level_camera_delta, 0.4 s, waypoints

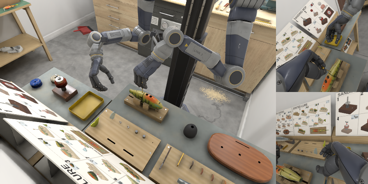R -133 583 561, 62 67 -41, -55 0 -84, 38, tips 15 20 124, 21 73 125, 4 73 125, -13 74 121, -28 76 110. L 28 535 533, 0 100 0, 90 0 44, 3, tips 15 -36 125, 21 -55 125, 4 -53 126, -12 -48 122, -28 -50 110. Base. Camera 1569, 1 75 66, 100 -2 0

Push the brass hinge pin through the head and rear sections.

R500500500500500500501t500500500m500500500r500499500l500500500 L500502500500499501497t498492498i500502499m501506497r500500500l500500500 B500500500
